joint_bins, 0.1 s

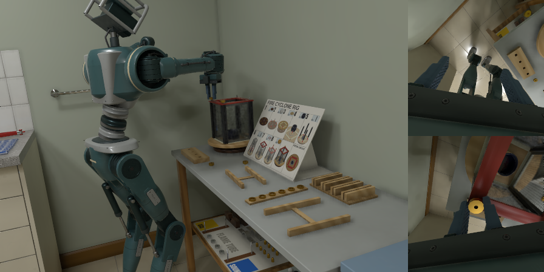R joints 89 8 -84 65 87 -95 44, 542 -17 1030, 0 0 -100, 22 -98 0, 25. L joints 95 64 -69 121 -75 110 78, 359 266 1133, 0 0 -100, 30 -95 0, 91. Torso joints 438. Base. Camera -680 -1391 1251, 62 75 -23, 75 -65 -8

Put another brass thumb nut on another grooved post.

127 128 128 128 127 129 128 1 128 128 128 128 128 128 128 210 128 128 128 128
